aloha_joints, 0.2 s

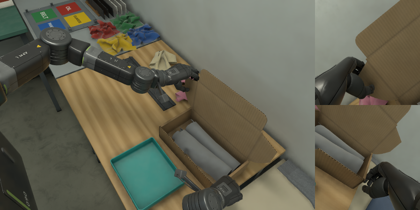R joints 55 49 -76 102 24 -55 64, 536 -206 60, 17 1 -98, 98 8 17, 4, tips 15 37 125, 22 57 125, 4 56 125, -12 57 122, -27 59 110. L joints 81 36 -101 85 2 -42 95, 680 151 180, 58 -6 -81, -81 9 -58, 30, tips 15 -24 124, 21 -69 126, 4 -69 125, -13 -70 122, -28 -71 109. Torso joints 381. Base. Camera 204 -342 841, 36 55 -76, 84 -54 0
[1.418, 0.626, -1.757, 1.480, 0.038, -0.735, 1.664, 0.31, 0.015, -0.024, 0.124, 0.021, -0.069, 0.126, 0.004, -0.069, 0.125, -0.013, -0.070, 0.122, -0.028, -0.071, 0.109, 0.957, 0.851, -1.319, 1.784, 0.411, -0.954, 1.113, 0.04, 0.015, 0.037, 0.125, 0.022, 0.057, 0.125, 0.004, 0.056, 0.125, -0.012, 0.057, 0.122, -0.027, 0.059, 0.110, 0.381, 0.000, 0.000, 0.000]

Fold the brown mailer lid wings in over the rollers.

[1.434, 0.616, -1.780, 1.464, 0.047, -0.732, 1.678, 0.31, 0.015, -0.025, 0.124, 0.021, -0.069, 0.126, 0.004, -0.069, 0.125, -0.013, -0.070, 0.122, -0.028, -0.072, 0.109, 0.953, 0.844, -1.320, 1.793, 0.396, -0.975, 1.125, 0.04, 0.014, 0.037, 0.124, 0.022, 0.056, 0.126, 0.004, 0.056, 0.126, -0.012, 0.057, 0.122, -0.027, 0.059, 0.110, 0.382, 0.000, 0.000, 0.000]
